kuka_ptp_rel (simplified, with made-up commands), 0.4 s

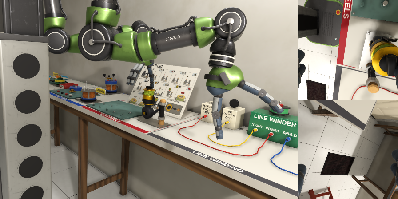R joints 61 -12 119 -8 -111 -2, 236 -554 185, 19 -55 -82, 46 -68 56, 126, tips 0 -75 146, 12 74 147, -12 74 147. L joints -37 0 108 -18 -85 -142, 415 -2 185, -19 -1 -98, 98 5 -19, 126, tips 0 80 143, 12 -74 147, -12 -74 147. Torso joints 789. Base. Camera -328 -747 338, 72 67 -21, 69 -72 7

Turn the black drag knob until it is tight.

R: PTP_REL {A1 0.17, A2 -0.09, A3 0.12, A4 0.03, A5 0.02, A6 -0.16}
L: PTP_REL {A1 -0.88, A2 -0.65, A3 0.81, A4 -0.36, A5 -0.36, A6 0.75}
L: GRIP(122.6)
L: SET_thumb({thumb_x 0.0, thumb_y -3.5, thumb_z 0.3})
